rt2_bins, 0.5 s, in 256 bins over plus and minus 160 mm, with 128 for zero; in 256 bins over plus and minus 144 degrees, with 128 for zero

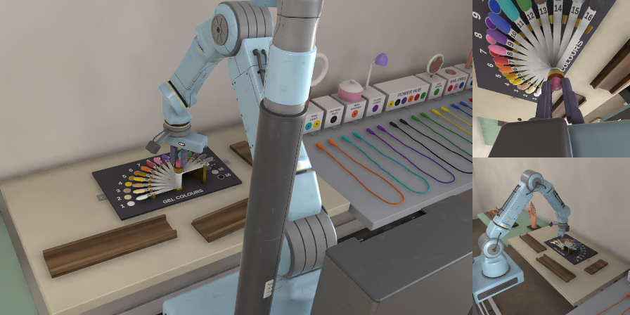R 555 -4 905, 1 0 -100, -80 -60 -1, 15. Base. Camera -444 513 1679, 68 -48 -56, -53 -84 8

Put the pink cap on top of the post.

0 128 128 129 128 128 128 148 128 128 128
